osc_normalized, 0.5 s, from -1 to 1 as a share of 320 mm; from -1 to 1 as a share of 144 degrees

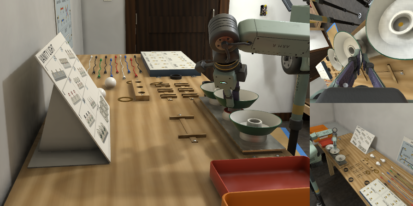R 576 173 952, -36 -44 -82, 52 64 -57, 6. Base. Camera 1029 1040 1253, -24 -92 -31, -97 25 1

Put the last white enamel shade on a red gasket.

[0.001, -0.002, -0.055, 0.000, 0.000, 0.000, 1.00, 0.000, 0.000, 0.000]
